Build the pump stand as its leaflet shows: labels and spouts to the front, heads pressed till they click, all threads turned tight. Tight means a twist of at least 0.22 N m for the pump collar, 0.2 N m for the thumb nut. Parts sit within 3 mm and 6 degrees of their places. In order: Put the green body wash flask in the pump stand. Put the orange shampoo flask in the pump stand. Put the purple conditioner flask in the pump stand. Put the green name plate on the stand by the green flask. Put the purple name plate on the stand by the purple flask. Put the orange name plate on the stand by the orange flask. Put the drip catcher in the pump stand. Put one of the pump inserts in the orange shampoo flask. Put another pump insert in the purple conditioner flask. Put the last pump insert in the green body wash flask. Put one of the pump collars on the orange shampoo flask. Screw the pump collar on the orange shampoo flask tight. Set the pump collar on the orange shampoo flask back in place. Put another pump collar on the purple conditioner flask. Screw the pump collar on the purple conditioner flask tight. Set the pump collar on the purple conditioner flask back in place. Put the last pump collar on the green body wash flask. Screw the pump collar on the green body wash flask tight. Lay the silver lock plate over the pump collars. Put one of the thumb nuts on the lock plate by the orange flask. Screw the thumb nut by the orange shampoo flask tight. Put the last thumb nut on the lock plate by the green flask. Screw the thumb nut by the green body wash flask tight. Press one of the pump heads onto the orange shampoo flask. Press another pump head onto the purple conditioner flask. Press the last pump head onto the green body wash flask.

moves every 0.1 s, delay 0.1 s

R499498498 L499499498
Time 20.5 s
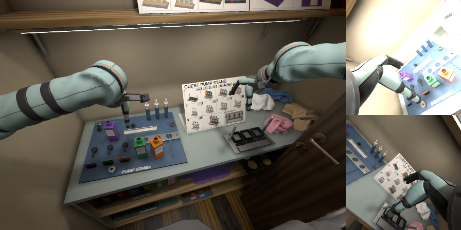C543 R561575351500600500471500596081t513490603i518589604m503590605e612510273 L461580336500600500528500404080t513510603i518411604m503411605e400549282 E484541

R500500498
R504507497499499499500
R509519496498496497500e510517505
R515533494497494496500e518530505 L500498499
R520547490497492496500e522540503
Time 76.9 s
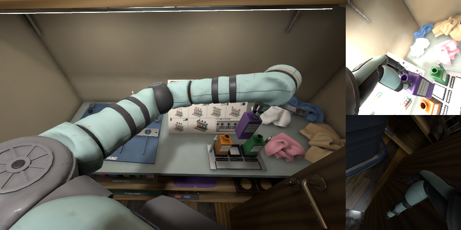C548 R573717196498585447535550579081t513490603i518589604m503590605e538613161 L575596332503600500449502414018t512477604i518448606m503446605e489568325 E527546

L501547500
L498542500
L497531500
L498520500
L499510500
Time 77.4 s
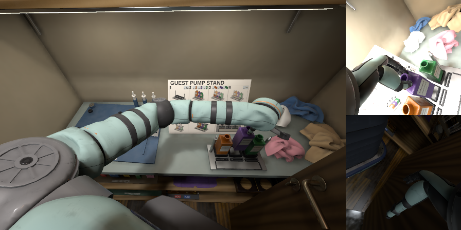C548 R573717196499585447535550579081t513490603i518589604m503590605e538613161 L576615332503600500450502413018t512477604i518448606m503446605e488578322 E527546

L499504499
hold
L498499500
hold
hold
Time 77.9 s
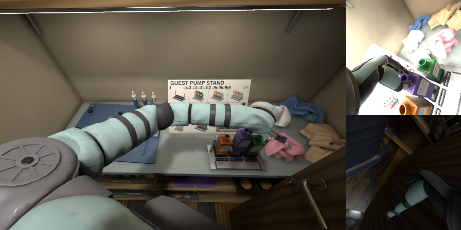C548 R573717196499585447535550579081t513490603i518589604m503590605e538613161 L575617332504600500450502413018t512477604i518448606m503446605e488579321 E527546

hold
hold
L498498500
L497498500
hold
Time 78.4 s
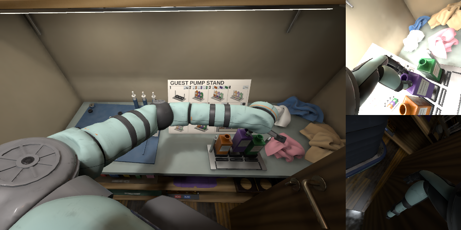C548 R573717196499585447535550579081t513490603i518589604m503590605e538613161 L575617332504600500450502413018t512477604i518448606m503446605e487579322 E527546

L498498499
hold
L499498500
L499499500500501499500
L499501498501503499500t501486497i500511496
L498504497
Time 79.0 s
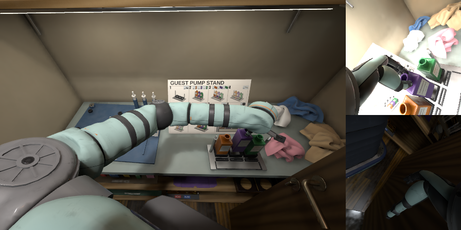C548 R573717196499585447535550579081t513490603i518589604m503590605e538613161 L575617332504600500449502414018t512477604i518448606m503446605e486580322 E527546

L498507498500501500500
L499508499
L499508500
L499507500
hold
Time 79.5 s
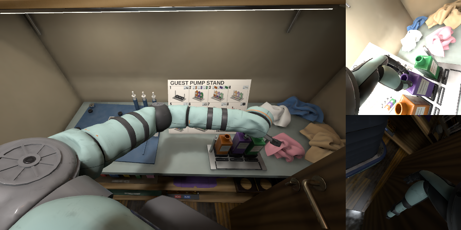C548 R573717196499585447535550579081t513490603i518589604m503590605e538613161 L575622332504600500448503415017t512477605i519449605m503446605e486582321 E527546

L499499499
hold
hold
L499502500
L499507500
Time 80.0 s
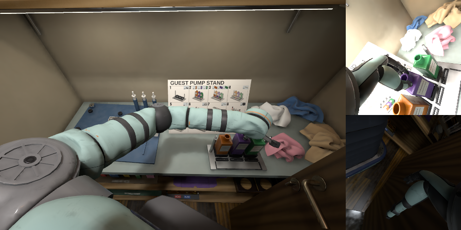C548 R573717196499585447535550579081t513490603i518589604m503590605e538613161 L575623332504600501448503415017t512477605i519449605m503446605e486582321 E527546

L499509500
L499508499
L499504499
hold
Lt503486496
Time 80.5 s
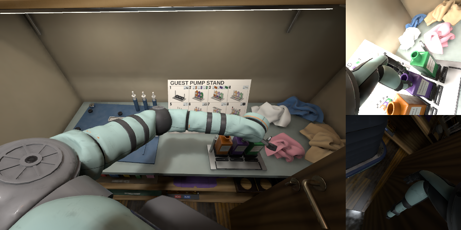C548 R573717196499585447535550579081t513490603i518589604m503590605e538613161 L575627331504600501448503415017t512477605i519449605m503446605e486584320 E527546

L499498500
Lt502489497i499507498m500504499
Lt500496499i499502499m500501499
Lt499501500i500499500m500499500
L499498500500499500500t499501500i500499500m500498500
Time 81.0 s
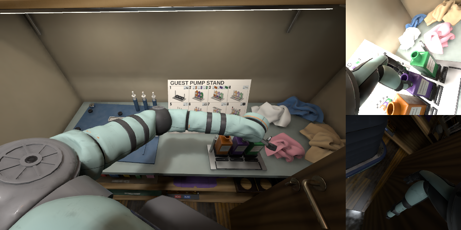C548 R573717196499585447535550579081t513490603i518589604m503590605e538613161 L575627332504600500448503415019t513479605i518448606m503445605e486584320 E527546

Lt500502500i500499500m500498500
Lt500502500i500498500m500498500
L499497499t500505500i500493500m500495500
L499492499t500509500i500487500m500490500
L499486500t500513499i500484499m501485500
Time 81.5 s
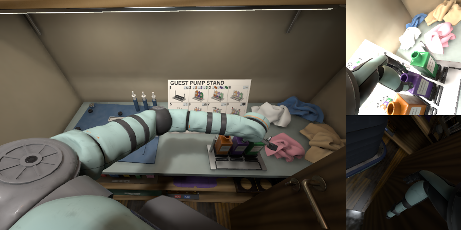C548 R573717196499585447535550579081t513490603i518589604m503590605e538613161 L575626331504600500448503414032t512484605i519440606m503438605e486583320 E527546

L498482500t501515499i499483499m501484500
L498482500t501510500i499489500m500490500
L499488500
Lm500499500
hold
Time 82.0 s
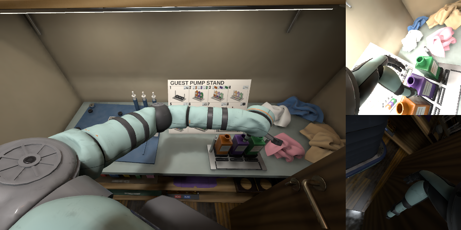C548 R573717196499585447535550579081t513490603i518589604m503590605e538613161 L575620332504600501448503414062t513498605i518424606m503423605e486581321 E527546

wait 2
Lt500501500i500498500m500505499
Lt500505500i498494500m500522492
Lt500509499i496490499m501534477
Lt500510498i496490498m502531464
Lt500508499m503517471
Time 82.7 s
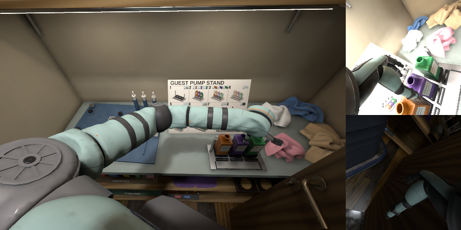C548 R573717196499585447535550579081t513490603i518589604m503590605e538613161 L575620332504600501448503414057t513506604i514414605m504458582e486581321 E527546

hold
Lm500502494
Lm500501495
hold
hold
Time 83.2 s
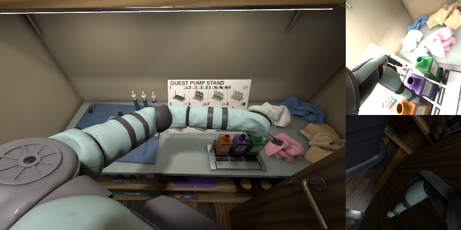C548 R573717196499585447535550579081t513490603i518589604m503590605e538613161 L575620332504600501448503414061t513511603i513411604m505464563e486581321 E527546

hold
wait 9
L499498499e500506497
Le501519488
Le502529479
Le504530474
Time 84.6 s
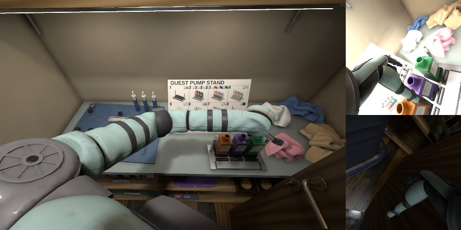C548 R573717196499585447535550579081t513490603i518589604m503590605e538613161 L575620331504600500448502414060t513511603i513411604m506464563e487588316 E527546

L499499500e505528472
Le505520478
hold
L499499500
hold
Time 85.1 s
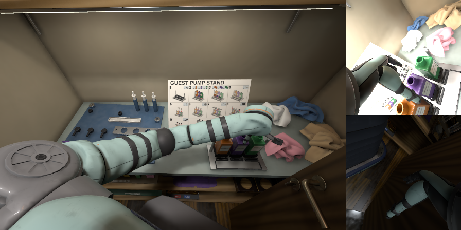C548 R573717196499585447535550579081t513490603i518589604m503590605e538613161 L575620332504600500448502414060t513511603i513411604m506464563e489596308 E527546

hold
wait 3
L498489500t500496501i500504501e500496504
L495480500t500490502i500510502e499495506
L485475501501502500500t500491501e493499505
L474476501501504501500i499507500e485506505
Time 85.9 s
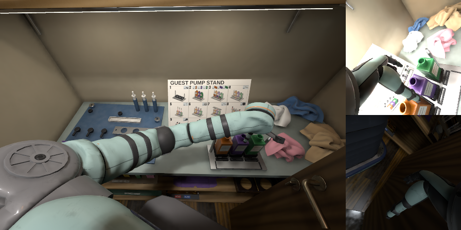C548 R573717196498585447535550579081t513490603i518589604m503590605e538613161 L573614331504600501448503415051t513505605i513418605m506464563e487596310 E527546

L461486501501506502500t499496500i499504500e474513506
L450499502501507503500t500498500
L446505503501508503500t500492501i500507501m500500498
L445508503501509503500t500498500i500502500m500499500
L445510503501509504500t500494500i500506500m500500499
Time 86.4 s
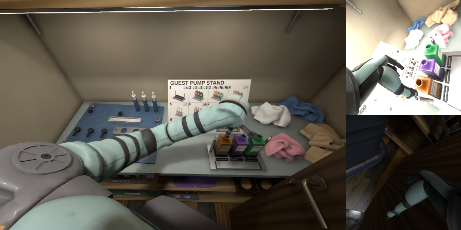C548 R573717196499585447535550579081t513490603i518589604m503590605e539613161 L550611333502600503437504422039t513497605i513426606m506464562e466605312 E527546

L446510502502509504500t500502499i500497499m500500501e446509502
L446509502502508503500e443504500
L445509502501508503500
L445510502501509503500i500498500
L446510502502509503500
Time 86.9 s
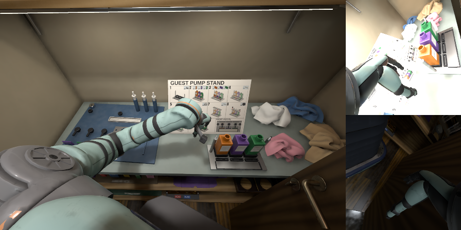C548 R573717196499585447535550579081t513490603i518589604m503590605e539613161 L521617334498600507425503434041t513498604i513424605m506464563e435608310 E527546

L446509502502509503500
L446509502502509503500
L446510502502509503500e442484474
L446509503502508502500e446481469
L447509502502508502500e449476467
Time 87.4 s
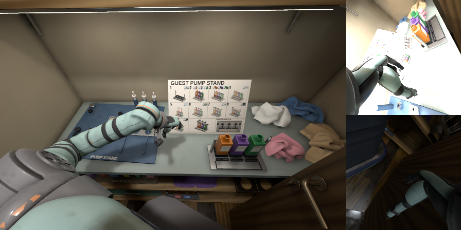C548 R574717196499585447535550579081t513490603i518589604m503590605e539613161 L491622335496599512415503447042t513498604i512423605m506464563e403600297 E527546

L447509502502508503500e454473465
L447509502502508502500e459471464
L447509502503509502500e465470464
L447510503503509502500e471471465
L448509503503508502500e477472467
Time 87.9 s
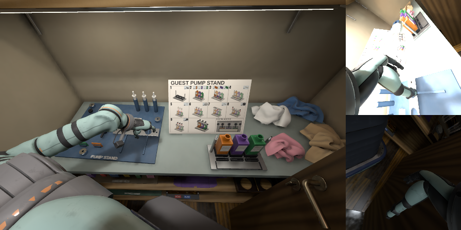C548 R574717196499585447535550579081t513490603i518589604m503590605e539613161 L462628337495598518407502462042t513498604i512423605m506464563e382584278 E527546

L448509503503508502500e483476470
L447509503503509502500e488482472
L447510502503509502500e492489474
L448510502503509502500e496496478
L448509503503509502500e499502482
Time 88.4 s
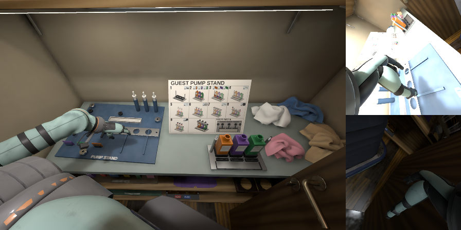C548 R574717196499585447535550579081t513490603i518589604m503590605e539613161 L432633338497597524403502477042t513498604i512423605m506464563e376575263 E527546

L448509503503509502500e501506486
L448509503503509502500
L448509502503509502500
L448510502502509502500
L449510503502509501500
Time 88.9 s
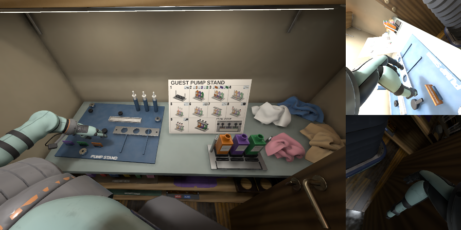C548 R574717196499585447535550579081t513490603i518589604m503590605e539613161 L402638340500595530400502494042t513498604i512423605m506464563e377579259 E527546

L453509503502508501500
L459508502502507502500
L470505502502506502500
L482503501501504501500
L491502500
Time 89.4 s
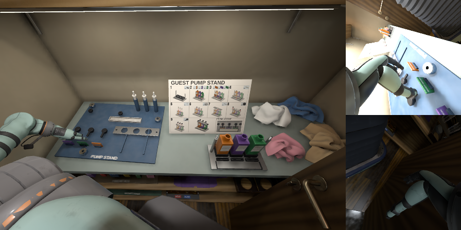C548 R574717196499585447535550579081t513490603i518589604m503590605e540613161 L380642341504594535400502507042t513498604i512423605m506464563e378581265 E527546

L496501500
hold
L501499501500501501500
hold
hold
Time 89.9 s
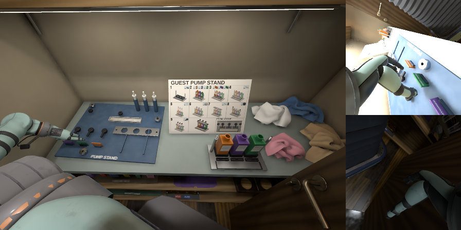C548 R574717196499585447535550579081t513490603i518589604m503590605e539613161 L378643341504594535400501508042t513498604i512423605m506464563e378581266 E527546

hold
hold
L503499500
L504499501
hold
hold
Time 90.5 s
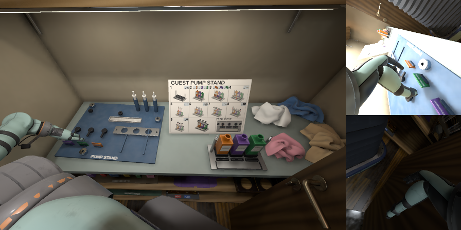C548 R574717196499585447535550579081t513490603i518589604m503590605e539613161 L378643341503594535400501508042t513498604i512423605m506464563e378581266 E527546

L502506503499499500500
L503513505
L503517505500499501500
L502519503500499501500
L502516502
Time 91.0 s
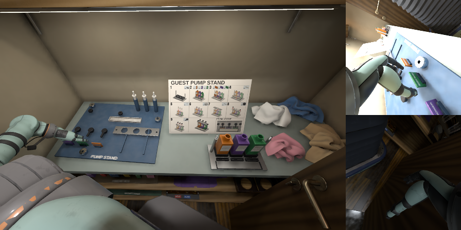C548 R574717196499585447535550579081t513490603i518589604m503590605e539613161 L379651343503594534400501507042t513498604i512423605m506464563e381586270 E527546

L501512500
L501506500
L501502500
hold
L501499501
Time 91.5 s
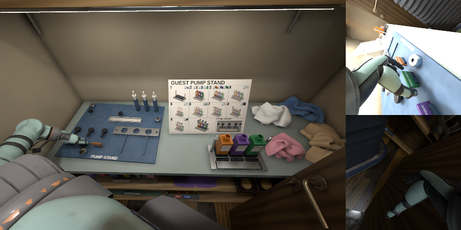C548 R574717196499585447535550579081t513490603i518589604m503590605e539613161 L379655343503594534400500507042t513498604i512423605m506464563e383588271 E527546

hold
hold
Lt500496500i500504500
Lt500494500i500506500
Lt500494500i500506500
Lt500495500i500506500
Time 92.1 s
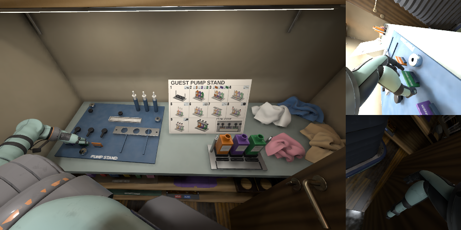C548 R574717196499585447535550579081t513490603i518589604m503590605e539613161 L379655343503594534400500507034t513493604i513429605m506464563e383588271 E527546

Lt500496500i500505500
Lt500496500i500505500
Lt500498500i500503500
Lt500494500i501507500m500500498
Lt500492500i501508500m500500497
Lt501491499i501509499
Lt501491499m500500497
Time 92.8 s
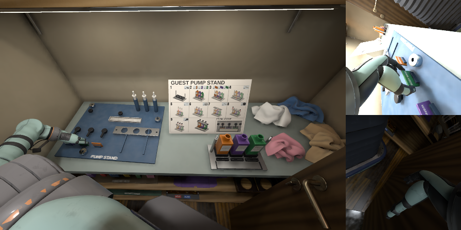C548 R574717196499585447535550579081t513490603i518589604m503590605e539613161 L379655343503594534400500507030t513491604i513432605m506464560e383588271 E527546

Lm500500497
hold
Lm500500497
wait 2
L501494500m500500498
L501489500
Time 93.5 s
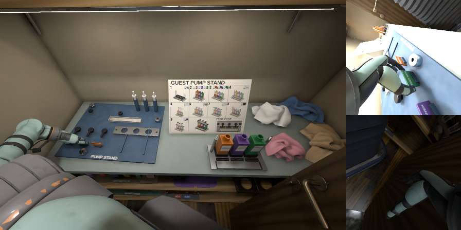C548 R574717196499585447535550579081t513490603i518589604m503590605e539613161 L379654343503594534400500507030t513491604i513433605m506463555e382588271 E527546

L502483500
L502479500m500499499
L501482500
L501487501
L501492501
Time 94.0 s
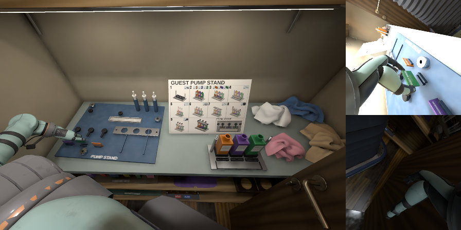C548 R574717196499585447535550579081t513490603i518589604m503590605e539613161 L379646343502594534400500507030t513491604i513433605m506462553e380583268 E527546

L501495501
hold
L502498500
hold
hold
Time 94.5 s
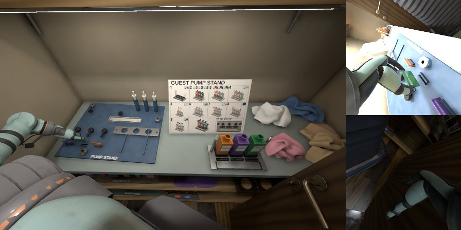C548 R574717196499585447535550579081t513490603i518589604m503590605e539613161 L379645343502594534400500507030t513491604i513433605m506462553e379583268 E527546

L504489500
L508481500
L521480498e493486489
L536482497
L547485495
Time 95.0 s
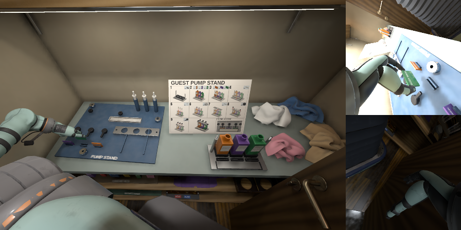C548 R574717196499585447535550579081t513490603i518589604m503590605e540613161 L388638342502594534400500506030t513491604i513433605m506462553e377578263 E527546

L553488495
L555489495
L555489495500499499500
L556489495
L556489494
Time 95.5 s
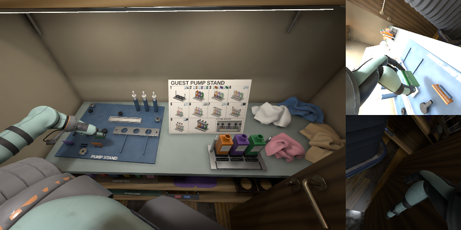C548 R574717196499585447535550579081t513490603i518589604m503590605e539613161 L416632339501594534400499505030t513491604i513433605m506462553e376576260 E527546

L556489494
L556489495
L556489495
L556488495
L556488495
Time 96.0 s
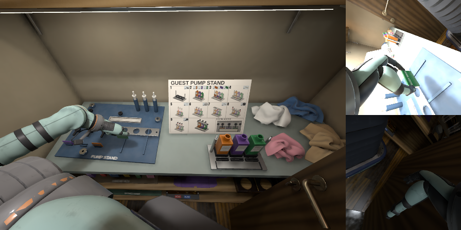C548 R574717196499585447535550579081t513490603i518589604m503590605e539613161 L446627336501594534400500505030t513491604i513433605m506462553e376574270 E527546

L556489495e511506536
L556489495500499499500e516514537
L556488495e523520539
L556488495e529524540
L556488495e535525541
